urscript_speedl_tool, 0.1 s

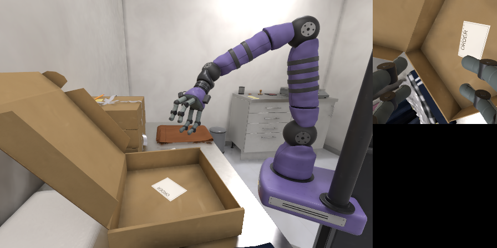R -13 181 577, -44 69 -58, 42 73 54, 59, tips 19 -38 147, 18 38 147, -18 38 147, -18 -38 147. Camera 398, 1 30 95, 100 -2 0

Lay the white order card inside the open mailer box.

speedl(in_tool([0.000, 0.000, 0.000, 0.00, 0.00, 0.00]), a=5)
rq_move(133)
set_thumb([0.000, 0.000, 0.000])
set_index([0.000, 0.000, 0.000])
set_middle([0.000, 0.000, 0.000])
set_ring([0.000, 0.000, 0.000])
